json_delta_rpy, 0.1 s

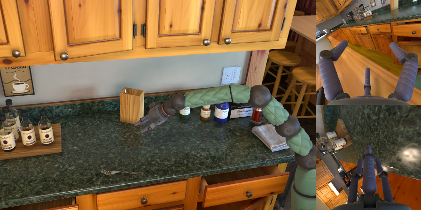R 272 -931 165, 20 -69 -69, -65 44 -62, 40. L 486 69 135, 6 -100 -7, -99 -7 11, 102. Camera 1432 -213 1133, -75 -41 -53, -50 86 4

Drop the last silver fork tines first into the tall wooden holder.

{"right": {"position": {"x": 19.1, "y": 8.7, "z": -12.5}, "rotation": {"roll": 2.3, "pitch": -1.3, "yaw": -0.9}}}
